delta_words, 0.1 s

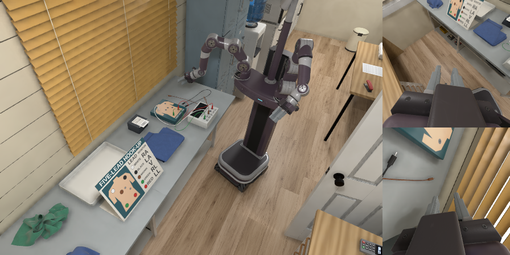R -39 1277 1837, -76 63 17, -65 -72 -25, 38. L 517 998 1098, -64 69 -34, -25 23 94, 28. Base. Camera 2253, 3 70 71, 100 -4 0

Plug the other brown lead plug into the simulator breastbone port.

R left 28 down 33 away 21 tipaway 12 ccw 13 L right 0 tipaway 0 B500500500
